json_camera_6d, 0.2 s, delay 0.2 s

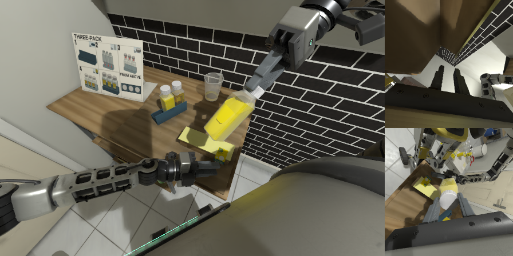R 140 -90 286, -54 74 39, -63 -5 -77, 41. L 73 135 432, 97 4 25, 17 -83 -53, 24. Base. Head -24 52. Camera 499, 0 -61 -79
{"right": {"position": [0.140, -0.090, 0.286], "rotation": [0.552, 0.668, -0.500, -0.634, -0.054, -0.772], "gripper": 0.041}, "left": {"position": [0.073, 0.135, 0.432], "rotation": [-0.181, -0.552, 0.814, 0.171, -0.833, -0.526], "gripper": 0.024}, "base": [0.000, 0.000, 0.000], "head": [-0.418, 0.908]}

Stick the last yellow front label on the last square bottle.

{"right": {"position": [0.144, -0.090, 0.286], "rotation": [0.606, 0.660, -0.444, -0.589, -0.003, -0.808], "gripper": 0.032}, "left": {"position": [0.073, 0.136, 0.431], "rotation": [-0.181, -0.552, 0.814, 0.171, -0.833, -0.527], "gripper": 0.024}, "base": [0.000, 0.000, 0.000], "head": [-0.417, 0.909]}
